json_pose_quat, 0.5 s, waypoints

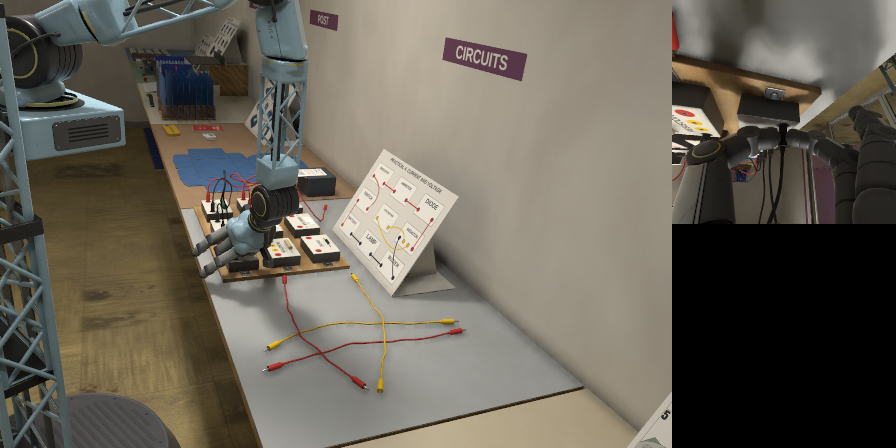R 407 -205 58, 13 63 -76, -97 23 2, 6, tips 0 -17 158, 30 93 177, 0 12 161, -30 94 177. Base. Camera -431 -1201 712, 72 58 -39, 65 -75 8
{"arm": {"position": [0.407, -0.205, 0.058], "rotation": [0.263, -0.581, 0.738, 0.220], "gripper": 0.006, "thumb": [0.000, -0.017, 0.158], "index": [0.030, 0.093, 0.177], "middle": [0.000, 0.012, 0.161], "ring": [-0.030, 0.094, 0.177]}, "base": [0.000, 0.000, 0.000]}

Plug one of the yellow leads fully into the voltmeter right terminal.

{"arm": {"position": [0.404, -0.215, 0.072], "gripper": 0.036, "thumb": [0.000, -0.033, 0.158], "index": [0.030, 0.117, 0.163], "middle": [0.000, 0.029, 0.160], "ring": [-0.030, 0.120, 0.161]}}
